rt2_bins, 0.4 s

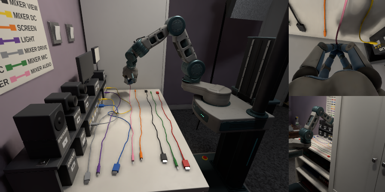R 555 -319 93, 10 -54 -83, 81 -44 39, 1, tips 0 -11 159, 11 0 159, 0 9 158, -9 0 159. Base. Camera 553 721 430, -10 -91 -40, -99 10 1

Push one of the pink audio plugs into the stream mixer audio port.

0 131 142 149 130 129 186 255 128 138 117 116 128 109 128 116 109 139 128 109 128 128 128
